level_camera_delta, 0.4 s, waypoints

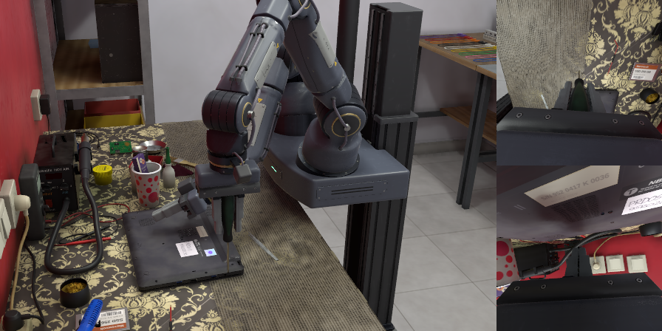R -208 682 1235, -88 46 -6, 4 -5 -100, 0. L -34 552 963, 0 100 0, -97 0 -24, 26. Base. Camera 747, 0 41 91, 100 -1 0

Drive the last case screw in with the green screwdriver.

R505526495505487508500 L500500500500500500474 B500500500
